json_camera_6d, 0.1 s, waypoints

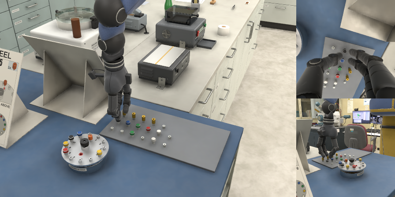R -96 42 1030, 3 78 62, 23 -61 76, 15, tips 0 -20 176, 15 18 178, -15 18 178. Base. Camera 659, 0 -84 -55
{"arm": {"position": [-0.096, 0.042, 1.030], "rotation": [-0.972, -0.123, 0.199, 0.232, -0.608, 0.759], "gripper": 0.015, "thumb": [0.000, -0.020, 0.176], "index": [0.015, 0.018, 0.178], "middle": [-0.015, 0.018, 0.178]}, "base": [0.000, 0.000, 0.000]}

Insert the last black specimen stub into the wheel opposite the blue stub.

{"arm": {"position": [-0.097, 0.051, 1.035], "rotation": [-0.972, -0.123, 0.199, 0.232, -0.608, 0.759], "gripper": 0.015, "thumb": [0.000, -0.019, 0.176], "index": [0.015, 0.019, 0.178], "middle": [-0.015, 0.018, 0.178]}, "base": [0.000, 0.000, 0.000]}
